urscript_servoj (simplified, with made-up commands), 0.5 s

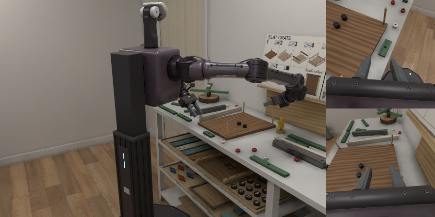R joints 96 69 -117 64 -40 69 -145, 553 -401 161, 25 84 -49, 96 -29 0, 40. L joints 95 31 -120 129 -19 -14 -96, 304 -95 104, 2 -71 -71, -100 -3 0, 44. Torso joints 729. Base. Camera -986 -1128 668, 67 68 -30, 70 -71 -4
right: servoj([1.6786, 1.2111, -2.0464, 1.1108, -0.7062, 1.1992, -2.5273])
right: rq_move(161)
left: servoj([1.6575, 0.5451, -2.0942, 2.2519, -0.3348, -0.2362, -1.6714])
left: rq_move(153)
set_torso([0.729])
set_base([0.000, 0.000, 0.0000])

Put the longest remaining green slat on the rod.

right: servoj([1.6781, 1.2099, -2.0454, 1.1107, -0.7061, 1.1978, -2.5258])
left: servoj([1.6577, 0.5478, -2.0952, 2.2514, -0.3336, -0.2339, -1.6736])
set_base([-0.042, -0.127, 0.0017])
